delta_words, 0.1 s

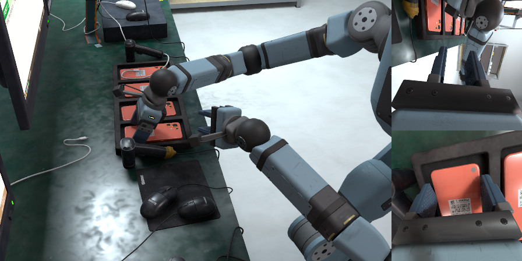R -156 820 1046, -45 89 -7, -16 0 99, 75. L 37 691 921, -57 34 75, 3 -90 43, 32. Camera 858, 1 62 79, 100 -1 0

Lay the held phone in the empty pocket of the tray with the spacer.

R down 3 tipaway 0 close 10 L right 0 tipaway 0
